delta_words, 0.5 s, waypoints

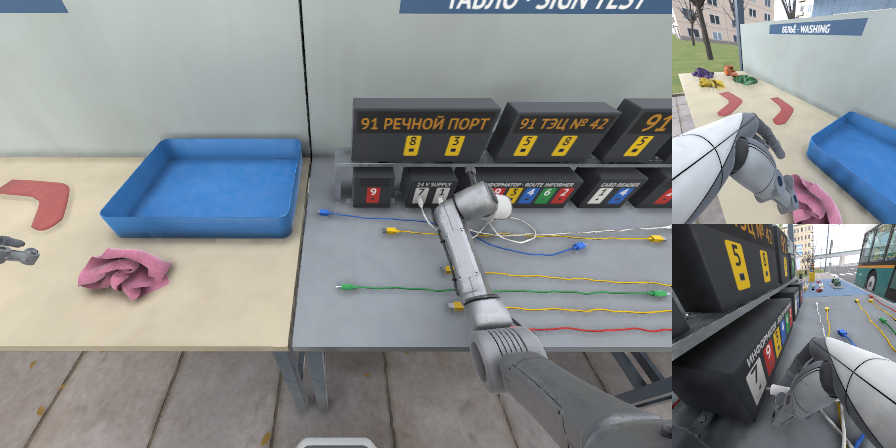R 446 578 627, 3 77 63, 100 0 -5, 1, tips 18 38 122, 19 62 124, 7 48 67, -11 47 60. L -558 392 316, 27 77 58, 91 0 -42, 15, tips 16 -29 122, 18 -73 124, 7 -47 80, -11 -43 72. Base. Head 0 46. Camera 1435, 0 72 69, 100 0 0

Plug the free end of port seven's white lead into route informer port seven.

R right 1 away 14 tipnear 1 ccw 2 close 1t501511496i502489494m500501500r500500500 L right 0 close 1t500500500m500500500r500499500
